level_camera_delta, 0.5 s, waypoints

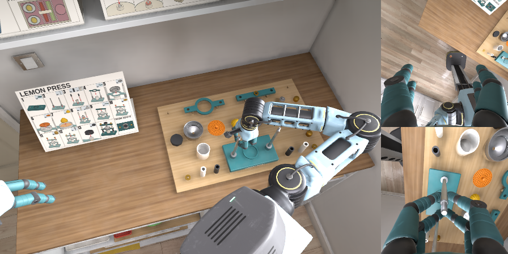R 202 1002 463, 0 100 0, -41 0 91, 6, tips 18 -11 130, 19 11 130, -19 6 128, -19 -5 128. L -346 579 104, 0 100 0, 72 0 69, 112, tips 19 66 131, 19 -66 131, -19 -66 131, -19 66 131. Base. Camera 2047, 0 89 46, 100 0 0

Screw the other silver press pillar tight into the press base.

R498500482500617500494t500502499i500497499m500498499r500502499 L499500500 B500500500
